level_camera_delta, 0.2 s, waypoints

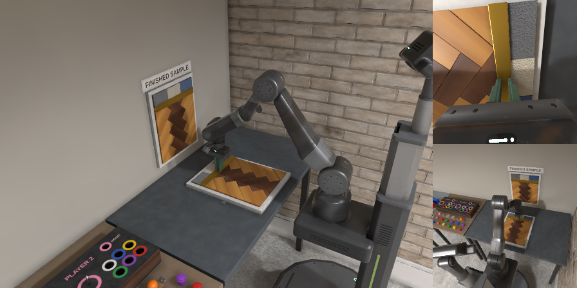R -30 902 1366, 0 100 0, -84 0 55, 13. Base. Camera 946, -2 49 87, 100 5 0

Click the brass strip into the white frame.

R500504499500500500500 B500500500
